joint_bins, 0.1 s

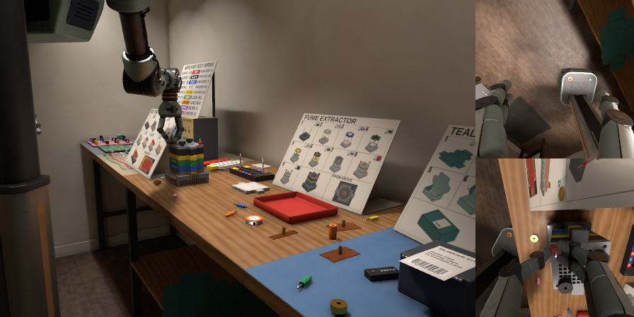R joints 32 -8 66 -7 -98 54, 581 -167 167, 0 0 -100, 63 -77 0, 6, tips 0 -13 146, 12 11 147, -12 10 147. L joints -5 24 123 27 -115 104, 367 309 221, 0 0 -100, 0 -100 0, 126, tips 0 75 145, 12 -74 147, -12 -74 147. Torso joints 891. Base. Camera -797 -615 350, 97 13 -18, 14 -99 0

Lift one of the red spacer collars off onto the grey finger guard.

128 128 129 128 127 128 0 128 129 128 128 128 128 128 128 128 128 128 128 128 128 128 255 128 128 128 128 128 128 128 128 128 128 128 128 128
